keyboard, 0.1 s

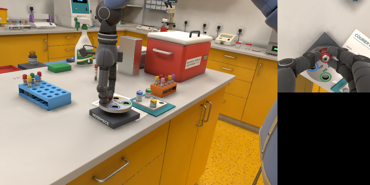R -82 302 722, 1 100 0, 4 0 100, 13, tips 0 -17 176, 15 17 178, -15 19 177. Base. Camera 380, 4 36 93, 99 -10 0

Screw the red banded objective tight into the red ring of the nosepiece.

> a1 e11 x13 index 0 -1 0
